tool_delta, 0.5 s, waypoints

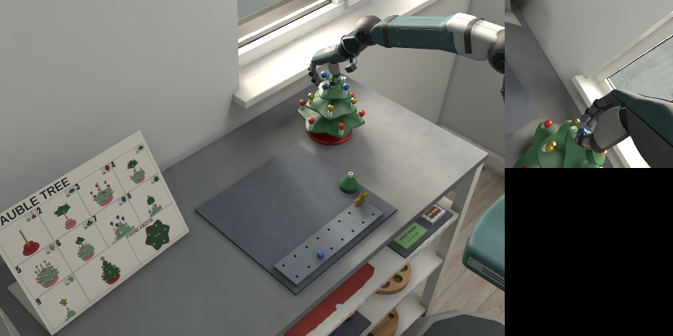R 203 985 1404, 6 99 11, -85 0 53, 22, tips 15 28 125, 24 65 125, 7 65 125. Camera 1195, 0 68 73, 100 0 0

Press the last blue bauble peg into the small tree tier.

R648425510497500473501t499500500i500499500m500500500
